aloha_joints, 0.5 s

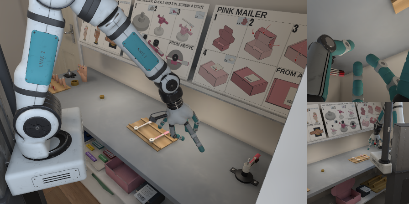R joints -2 11 129 -3 19 -17, 546 10 113, 36 -1 -93, 87 37 33, 30, tips 0 -23 147, 113 -37 129, 13 19 147, -14 19 147, -112 -36 129. Torso joints 607. Base. Camera 203 -615 654, 27 82 -50, 95 -31 1
[-0.029, 0.192, 2.254, -0.058, 0.327, -0.302, 0.19, 0.000, -0.023, 0.147, 0.113, -0.037, 0.129, 0.013, 0.019, 0.147, -0.014, 0.019, 0.147, -0.112, -0.036, 0.129, 0.607, 0.000, 0.000, 0.000]

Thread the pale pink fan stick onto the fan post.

[-0.240, 0.194, 2.330, -0.027, 0.461, -0.114, 0.19, 0.000, -0.023, 0.147, 0.113, -0.037, 0.129, 0.013, 0.019, 0.147, -0.014, 0.019, 0.147, -0.113, -0.037, 0.129, 0.607, 0.000, 0.000, 0.000]
